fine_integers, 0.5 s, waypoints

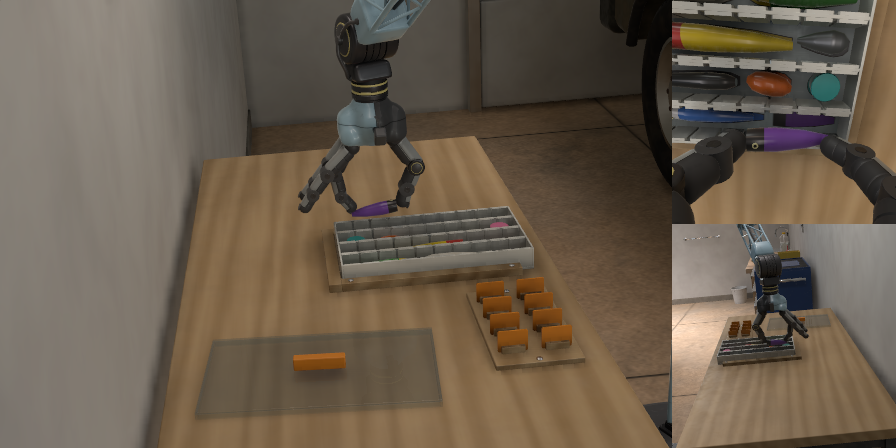R 565 -249 83, 0 0 -100, 92 -38 0, 65, tips 0 -45 176, 30 121 160, 0 43 178, -30 118 163. Camera 1320 1208 723, -39 -84 -38, -89 45 -7
56478,-24947,8348,26107,17439,-18,6548,0,-4546,17553,3034,12076,15991,0,4332,17820,-3034,11838,16258

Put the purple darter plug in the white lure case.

56507,-24994,4602,26387,17467,-213,6733,0,-4657,17568,3034,12056,16011,0,4433,17821,-3034,11930,16205
